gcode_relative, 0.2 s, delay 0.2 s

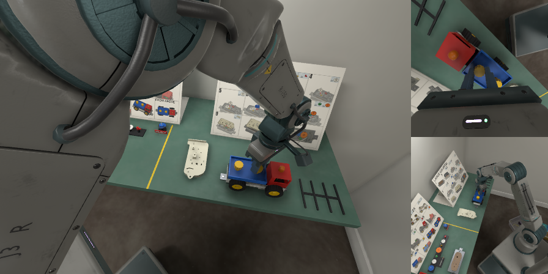R 603 -62 94, 0 0 -100, -98 19 0, 24. Camera 266 -129 550, 51 42 -75, 67 -74 5

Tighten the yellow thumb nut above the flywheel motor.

G91 G1 X-0.1 Y-0.4 Z0.0 A0.1 B-0.1 C-24.0 S0.0
